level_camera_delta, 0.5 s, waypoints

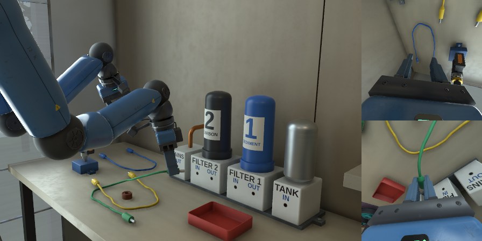R -21 319 921, 21 98 3, -13 0 99, 16. L -204 196 1154, 19 90 40, -88 33 -34, 46. Base. Camera 410, 0 19 98, 100 -1 0

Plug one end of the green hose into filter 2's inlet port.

R522515534501435500484 B500500500
